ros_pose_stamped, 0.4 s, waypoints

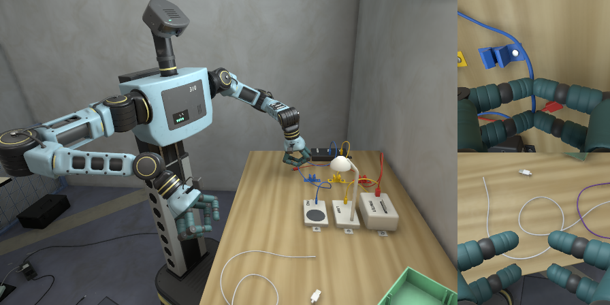R 475 -292 168, 65 18 -74, 26 -96 0, 24, tips 19 -20 109, 19 20 109, -19 20 109, -19 -20 109. L 425 289 52, 18 9 -98, -94 -27 -20, 0, tips 19 5 110, 19 -6 110, -19 -5 110, -19 6 110. Base. Camera 860 -629 617, -60 67 -43, 77 62 -11
right_pose: {position: {x: 0.4751, y: -0.2921, z: 0.1685}, orientation: {x: -0.925, y: -0.123, z: -0.356, w: 0.048}}
right_gripper: {position: 0.0236}
right_thumb: {thumb_x: 0.0186, thumb_y: -0.0201, thumb_z: 0.1091}
right_index: {index_x: 0.0186, index_y: 0.0197, index_z: 0.1092}
right_middle: {middle_x: -0.0186, middle_y: 0.0201, middle_z: 0.1090}
right_ring: {ring_x: -0.0186, ring_y: -0.0197, ring_z: 0.1091}
left_pose: {position: {x: 0.4254, y: 0.2889, z: 0.0525}, orientation: {x: -0.797, y: 0.596, z: -0.045, w: 0.089}}
left_gripper: {position: 0.0000}
left_thumb: {thumb_x: 0.0186, thumb_y: 0.0051, thumb_z: 0.1096}
left_index: {index_x: 0.0186, index_y: -0.0057, index_z: 0.1100}
left_middle: {middle_x: -0.0186, middle_y: -0.0050, middle_z: 0.1103}
left_ring: {ring_x: -0.0186, ring_y: 0.0058, ring_z: 0.1102}
base: {forward: 0.0000, left: 0.0000, turn_left: 0.000}

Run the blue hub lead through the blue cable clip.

right_pose: {position: {x: 0.4753, y: -0.2920, z: 0.1683}, orientation: {x: -0.925, y: -0.123, z: -0.356, w: 0.049}}
right_gripper: {position: 0.0238}
right_thumb: {thumb_x: 0.0186, thumb_y: -0.0204, thumb_z: 0.1093}
right_index: {index_x: 0.0186, index_y: 0.0204, index_z: 0.1093}
right_middle: {middle_x: -0.0186, middle_y: 0.0208, middle_z: 0.1093}
right_ring: {ring_x: -0.0186, ring_y: -0.0204, ring_z: 0.1090}
left_pose: {position: {x: 0.4823, y: 0.2963, z: 0.0445}, orientation: {x: -0.835, y: 0.517, z: -0.095, w: 0.162}}
left_thumb: {thumb_x: 0.0186, thumb_y: -0.0076, thumb_z: 0.0980}
left_index: {index_x: 0.0186, index_y: 0.0130, index_z: 0.0915}
left_middle: {middle_x: -0.0186, middle_y: 0.0138, middle_z: 0.0915}
left_ring: {ring_x: -0.0186, ring_y: -0.0130, ring_z: 0.0915}
base: {forward: 0.0001, left: 0.0000, turn_left: 0.000}
